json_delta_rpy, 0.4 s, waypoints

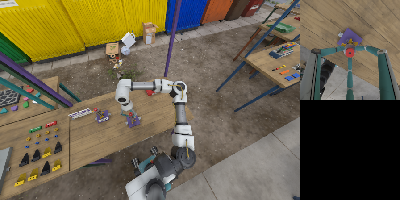R 487 -61 170, 0 0 -100, -2 -100 0, 40, tips 0 -27 200, 23 13 199, -23 13 200. Camera 118 -40 952, 45 -25 -86, -49 -87 0

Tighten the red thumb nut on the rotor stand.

{"arm": {"position": {"x": 0.2, "y": -0.2, "z": -0.4}, "rotation": {"roll": 0.2, "pitch": 0.0, "yaw": 60.2}, "thumb": {"thumb_x": 0.0, "thumb_y": 0.1, "thumb_z": 0.0}, "index": {"index_x": -0.5, "index_y": -0.4, "index_z": -0.1}, "middle": {"middle_x": 0.1, "middle_y": -0.1, "middle_z": 0.1}}}
